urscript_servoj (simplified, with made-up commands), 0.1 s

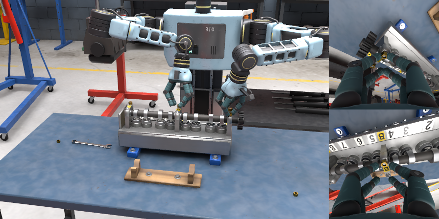R joints 107 28 -104 134 81 -83 28, 339 -58 992, 29 -5 -96, 19 98 0, 20, tips 18 -18 131, 19 18 131, -19 18 131, -19 -18 131. L joints 94 53 -97 120 -73 81 14, 357 128 989, -23 -19 -95, 63 -77 0, 8, tips 19 12 130, 19 -12 131, -19 -7 128, -19 5 128. Torso joints 722. Base. Camera 1542 127 1516, -89 -17 -41, -19 98 -1
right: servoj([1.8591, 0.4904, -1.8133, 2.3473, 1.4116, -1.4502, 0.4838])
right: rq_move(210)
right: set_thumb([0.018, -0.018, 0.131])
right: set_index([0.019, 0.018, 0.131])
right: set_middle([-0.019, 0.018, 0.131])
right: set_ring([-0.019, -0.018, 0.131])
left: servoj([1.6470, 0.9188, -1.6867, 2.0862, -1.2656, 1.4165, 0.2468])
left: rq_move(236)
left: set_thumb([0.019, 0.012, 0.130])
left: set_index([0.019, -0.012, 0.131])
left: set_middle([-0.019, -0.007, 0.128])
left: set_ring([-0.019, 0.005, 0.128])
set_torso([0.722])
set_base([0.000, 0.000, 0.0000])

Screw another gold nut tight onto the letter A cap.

right: servoj([1.8637, 0.6316, -1.8341, 2.4188, 1.3590, -1.2589, -0.2141])
right: rq_move(209)
right: set_middle([-0.019, 0.018, 0.130])
left: servoj([1.6344, 0.8002, -1.6713, 2.0087, -1.2670, 1.5994, -0.3387])
left: rq_move(255)
left: set_thumb([0.019, 0.005, 0.127])
left: set_index([0.019, 0.001, 0.126])
left: set_middle([-0.019, -0.002, 0.126])
left: set_ring([-0.019, 0.000, 0.125])
set_base([0.000, 0.000, -0.0004])
